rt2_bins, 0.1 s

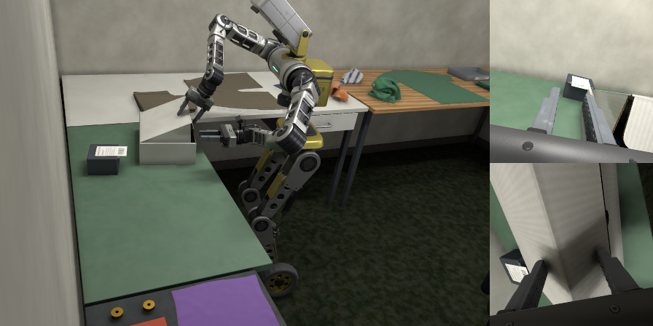R 478 33 165, 50 1 -87, -87 -1 -50, 65. L 434 225 174, 100 3 0, 3 -100 2, 30. Base. Camera 646 1633 895, -23 -83 -50, -97 20 11

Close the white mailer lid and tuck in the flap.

0 128 128 128 128 128 128 113 128 128 128 128 128 128 184 128 128 128
